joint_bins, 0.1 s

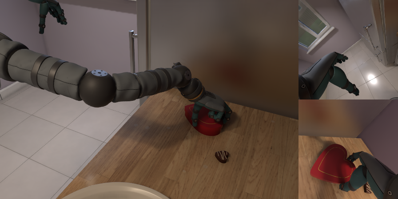R joints 24 81 -33 65 59 -45 46, 408 -643 945, 5 -3 -100, 60 -80 6, 81, tips 14 0 124, 24 96 125, 6 97 125, -10 43 56, -22 41 51. L joints 105 20 -77 109 72 -101 85, 427 -6 1162, 0 0 -100, -100 0 0, 96, tips 15 12 123, 21 -106 124, 4 -106 125, -13 -107 122, -28 -104 102. Torso joints 789. Camera -289 -777 1492, 74 38 -56, 45 -89 0

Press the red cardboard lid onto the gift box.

128 128 128 128 128 128 128 219 128 126 128 128 130 128 128 130 128 128 128 128 128 128 128 128 128 128 128 128 128 128 255 128 128 128 128 128 128 128 128 128 128 128 128 128 128 128 128
